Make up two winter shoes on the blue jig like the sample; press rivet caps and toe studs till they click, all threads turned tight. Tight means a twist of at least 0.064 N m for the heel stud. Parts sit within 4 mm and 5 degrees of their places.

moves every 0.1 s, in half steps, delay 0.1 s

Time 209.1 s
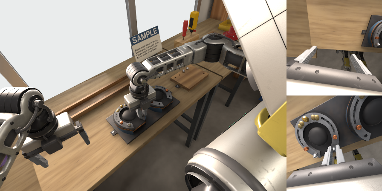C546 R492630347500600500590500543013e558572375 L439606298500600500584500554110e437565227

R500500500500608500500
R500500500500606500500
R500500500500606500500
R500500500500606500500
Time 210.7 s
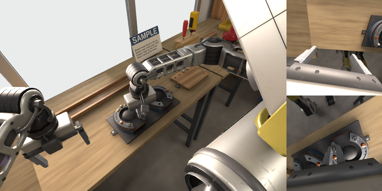C546 R492630347500600500406500465013e558575375 L439606298500600500584500554110e437565227

R500500500500606500500
R500500500500608500500
R500500500500608500500
R500500500500582500500
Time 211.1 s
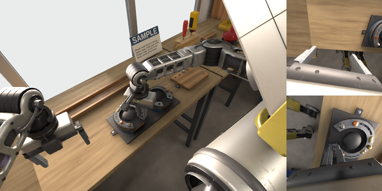C546 R492631347500600500410500543013e558576375 L439606298500600500584500554110e437565227

R500500500500540500500
hold
hold
R500500500500500500510
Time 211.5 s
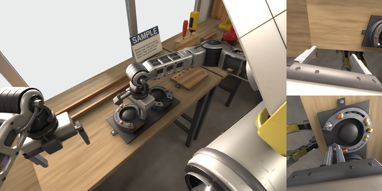C546 R492631347500600500432500574013e559577375 L439606298500600500584500554110e437565227

R500500500500500500509
hold
hold
R500500500500492500500
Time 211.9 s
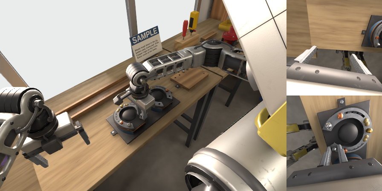C546 R492631347500600500432500574022e559577375 L439606298500600500584500554110e437565227

R500500500500454500500
R500500500500414500500
R500500500500398500500
R500500500500394500500
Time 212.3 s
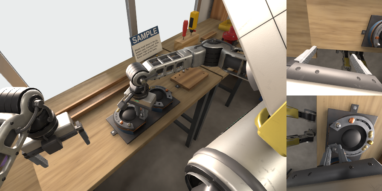C546 R492631347500600500408500538022e558576375 L439606298500600500584500554110e437565227

R500500500500394500500
R500500500500394500500
R500500500500394500500
R500500500500394500500
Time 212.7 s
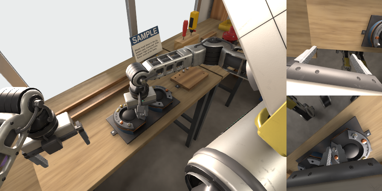C546 R492631347500600500408500460022e558575375 L439606298500600500584500554110e437565227

R500500500500392500500
R500500500500392500500
R500500500500394500500
R500500500500394500500
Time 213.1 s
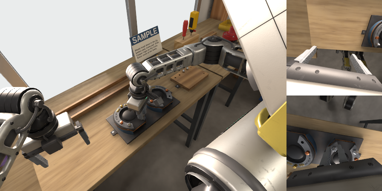C546 R492631347500600500465500406022e558574375 L439606298500600500584500554110e437565227

R500500500500394500500
R500500500498394499500
R500500500498394499500
R500500500499394502500
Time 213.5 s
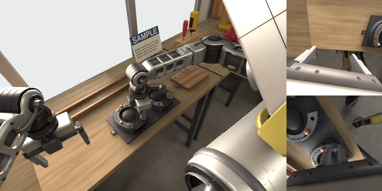C546 R492631347501600500543500410022e558573375 L439606298500600500584500554110e437565227

R500500500499394502500
R500500500500392500500
R500500500500392500500
R500500500500394500500
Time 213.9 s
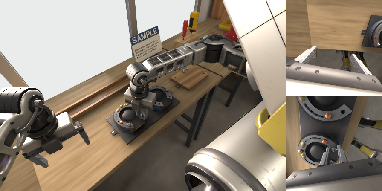C546 R492631347500600500595500469022e558572375 L439606298500600500584500554110e437565227

R500500500500394500500
R500500500500394500500
R500500500500394500500
R500500500500394500500
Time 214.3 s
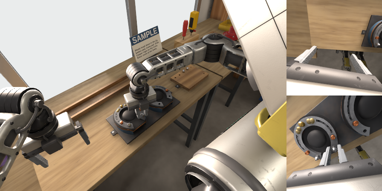C546 R492631347500600500588500547022e558572375 L439606298500600500584500554110e437565227

R500500500500394500500
R500498500500400500500
R500498500500438500500
R500500500500478500500
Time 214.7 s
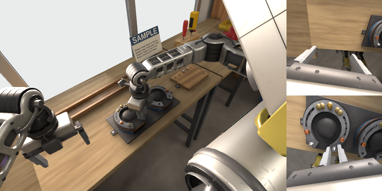C546 R492630347500600500533500594022e558571375 L439606298500600500584500554110e437565227

hold
hold
R500500500500500500478
hold
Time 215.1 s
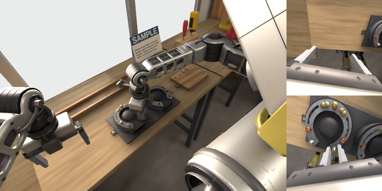C546 R492631347500600500529500596017e558571375 L439606298500600500584500554110e437565227

hold
hold
R500500500500508500500
R500500500500546500500
R500500500500586500500
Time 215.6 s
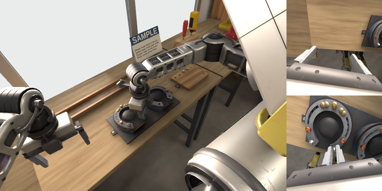C546 R492631347500600500531500595013e558571375 L439606298500600500584500554110e437565227

R500500500500602500500
R500500500500606500500
R500500500500606500500
R500500500500606500500
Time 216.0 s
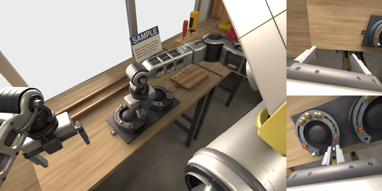C546 R492631347500600500586500551013e558571375 L439606298500600500584500554110e437565227

R500500500500606500500
R500500500500606500500
R500500500500606500500
R500500500500608500500
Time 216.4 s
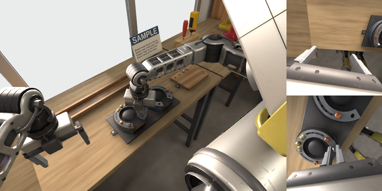C546 R492631347500600500597500474013e558572375 L439606298500600500584500554110e437565227

R500500500500608500500
R500500500500606500500
R500500500500606500500
R500500500500606500500
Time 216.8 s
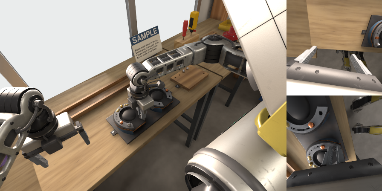C546 R492631347500600500548500412013e558573375 L439606298500600500584500554110e437565227

R500500500500606500500
R500500500500606500500
R500500500500606500500
R500500500500608500500
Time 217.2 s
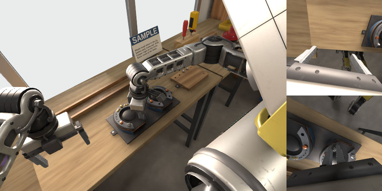C546 R492631347500600500471500404013e558574375 L439606298500600500584500554110e437565227

R500500500500608500500
R500500500500606500500
R500500500500606500500
R500500500500606500500
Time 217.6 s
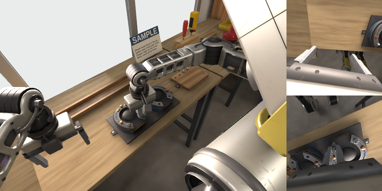C546 R492631347500600500411500455013e558575375 L439606298500600500584500554110e437565227

R500500500500606500500
R500500500500606500500
R500500500500606500500
R500500500500600500500
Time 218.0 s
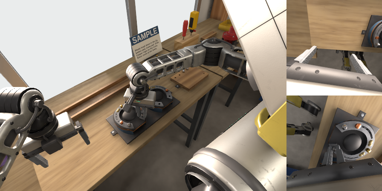C546 R492631347500600500406500533013e558576375 L439606298500600500584500554110e437565227

R500500500500562500500
R500500500500522500500
hold
hold
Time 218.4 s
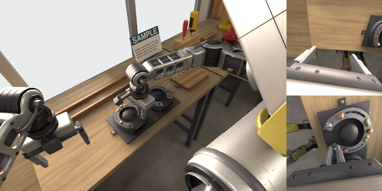C546 R492631347500600500432500573013e558577375 L439606298500600500584500554110e437565227

R500500500500500500510
R500500500500500500509
hold
hold
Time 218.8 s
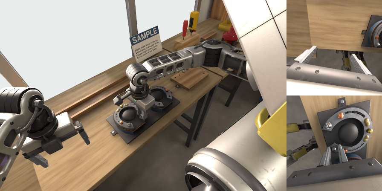C546 R492631347500600500432500573022e558577375 L439606298500600500584500554110e437565227

R500500500500492500500
R500500500500458500500
R500500500500420500500
R500500500500402500500
